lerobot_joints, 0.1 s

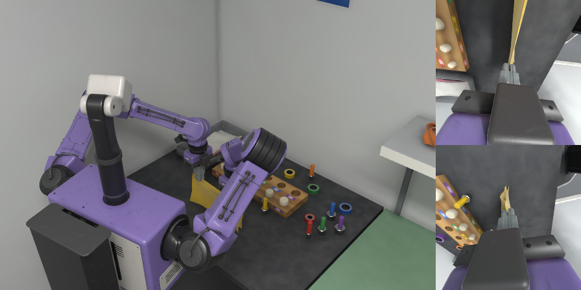R joints 148 19 31 116 124 58 -40, 436 -130 124, 1 1 -100, -96 28 -1, 2. L joints 121 19 59 96 -38 -83 -19, 490 45 124, 1 0 -100, -96 28 -1, 2. Torso joints 688. Base. Camera -561 -700 1159, 69 44 -57, 52 -85 -2
{"right_j1.pos": 148.2, "right_j2.pos": 18.6, "right_j3.pos": 31.1, "right_j4.pos": 116.1, "right_j5.pos": 123.6, "right_j6.pos": 58.0, "right_j7.pos": -40.3, "right_grip.pos": 3, "left_j1.pos": 120.8, "left_j2.pos": 19.1, "left_j3.pos": 59.0, "left_j4.pos": 95.6, "left_j5.pos": -38.3, "left_j6.pos": -82.7, "left_j7.pos": -19.0, "left_grip.pos": 2, "t1.pos": 687.8, "forward.pos": 0.0, "left.pos": 0.0, "turn_left.pos": 0.0}

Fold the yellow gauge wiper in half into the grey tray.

{"right_j1.pos": 146.4, "right_j2.pos": 19.6, "right_j3.pos": 32.5, "right_j4.pos": 112.4, "right_j5.pos": 121.5, "right_j6.pos": 59.8, "right_j7.pos": -49.4, "right_grip.pos": 0, "left_j1.pos": 124.2, "left_j2.pos": 18.8, "left_j3.pos": 56.7, "left_j4.pos": 96.9, "left_j5.pos": -37.9, "left_j6.pos": -81.5, "left_j7.pos": -11.6, "left_grip.pos": 0, "t1.pos": 687.8, "forward.pos": 0.1, "left.pos": 0.0, "turn_left.pos": 0.0}
